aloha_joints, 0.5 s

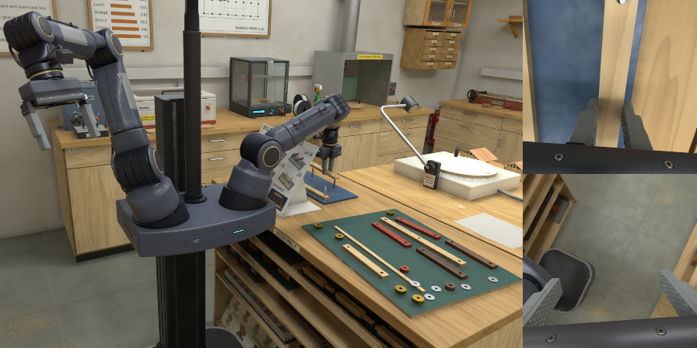R joints 25 -25 -7 95 2 89 -66, 254 -389 441, 35 20 -91, 50 -86 0, 110. L joints 94 50 -48 62 52 67 39, -184 715 72, -1 4 -100, 0 100 4, 25. Torso joints 590. Base. Camera 1176 -497 675, -80 50 -33, 52 85 4
[1.646, 0.864, -0.846, 1.077, 0.909, 1.162, 0.689, 0.23, 0.441, -0.440, -0.128, 1.660, 0.032, 1.546, -1.155, 1.00, 0.590, 0.000, 0.000, 0.000]

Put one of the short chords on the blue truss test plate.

[1.652, 0.880, -0.850, 1.087, 0.948, 1.154, 0.659, 0.12, 0.441, -0.441, -0.126, 1.657, 0.032, 1.550, -1.153, 1.00, 0.589, 0.000, 0.000, 0.000]
